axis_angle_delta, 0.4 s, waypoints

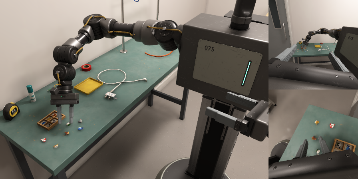R 475 -517 911, 44 33 -84, 59 -81 0, 38. L 400 72 1228, -14 -99 -7, -98 15 -15, 110. Camera 907 156 1600, -67 -47 -58, -58 82 0

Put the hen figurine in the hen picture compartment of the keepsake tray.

right position: 1.7 1.5 -4.4; rotation: 0.01 0.00 1.00 3.7; gripper: 3.2
left position: 0.0 0.0 0.0
